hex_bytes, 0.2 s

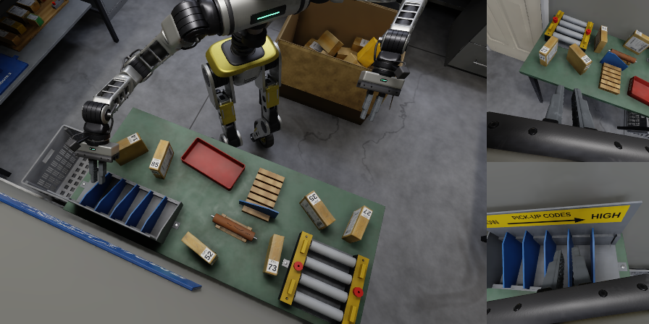R -420 833 289, -14 68 -72, -98 -1 18, 14. L 399 703 455, -19 68 -71, -97 0 25, 14. Base. Camera 987, 3 92 39, 100 -4 0

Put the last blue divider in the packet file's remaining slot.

8005EB7EE9027FE71CDF1800800800800800800DF1800800800
